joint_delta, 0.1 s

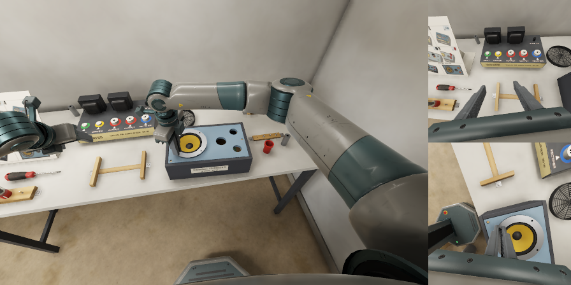R joints 75 5 -89 87 -105 89 15, 565 88 135, 0 -1 -100, 92 -39 0, 7. L joints 59 73 -70 127 -136 75 72, 585 425 212, 56 14 -82, 24 -97 0, 78. Torso joints 804. Base. Camera 130 -7 722, 61 -7 -79, -11 -99 0

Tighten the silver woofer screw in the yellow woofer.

R476499531502471523881493 L500500500499500499499500 B500500500
